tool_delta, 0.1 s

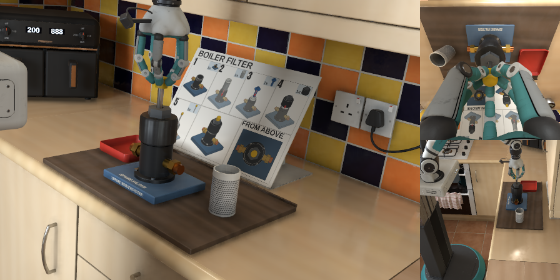R -79 220 1088, 1 100 0, 15 0 99, 21, tips 0 -17 146, 16 -6 146, 12 15 146, -12 16 146, -17 -6 146. Base. Camera 477, 3 30 95, 99 -11 0

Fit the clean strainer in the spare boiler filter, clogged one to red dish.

R500499461500500500485t500519488i474509482m482476480r518477481l529509480 B500500500
